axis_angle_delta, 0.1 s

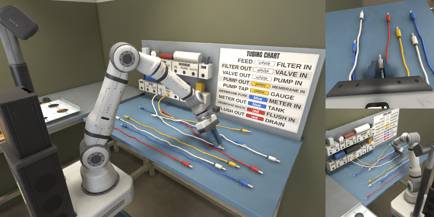R 472 -343 24, -1 -60 -80, -100 3 -1, 22. Camera -255 -664 531, 68 61 -40, 66 -75 -2

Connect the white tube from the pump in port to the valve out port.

position: 0.4 0.2 -0.5; rotation: -0.58 -0.72 0.38 0.1
